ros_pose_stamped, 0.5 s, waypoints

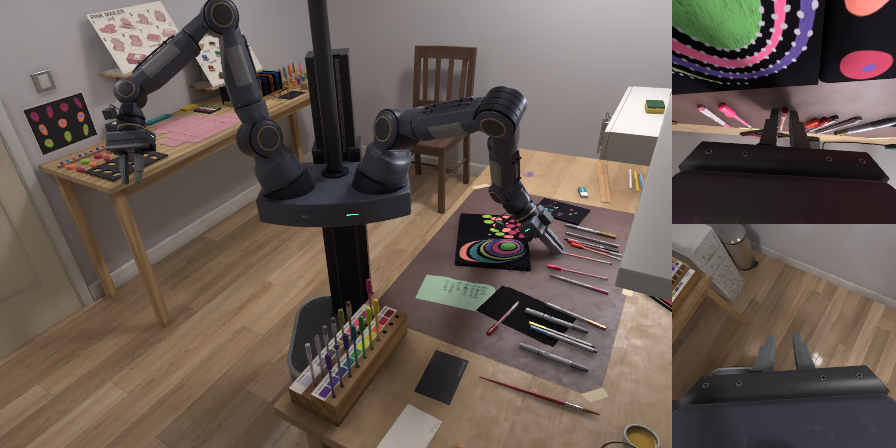R 313 -479 347, 60 2 -80, 3 -100 0, 24. L 223 630 17, 33 62 -71, -88 48 0, 14. Base. Camera 1366 161 820, -85 -11 -51, -7 99 -10
right_pose: {position: {x: 0.3129, y: -0.4794, z: 0.3474}, orientation: {x: -0.947, y: -0.015, z: -0.319, w: 0.006}}
right_gripper: {position: 0.0240}
left_pose: {position: {x: 0.2232, y: 0.6300, z: 0.0166}, orientation: {x: -0.473, y: 0.794, z: 0.197, w: 0.328}}
left_gripper: {position: 0.0139}
base: {forward: 0.0000, left: 0.0000, turn_left: 0.000}

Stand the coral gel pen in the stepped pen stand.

right_pose: {position: {x: 0.3127, y: -0.4803, z: 0.3471}, orientation: {x: -0.948, y: -0.015, z: -0.319, w: 0.006}}
left_pose: {position: {x: 0.2232, y: 0.6300, z: 0.0186}, orientation: {x: -0.473, y: 0.793, z: 0.197, w: 0.328}}
left_gripper: {position: 0.0000}
base: {forward: 0.0002, left: 0.0000, turn_left: 0.000}
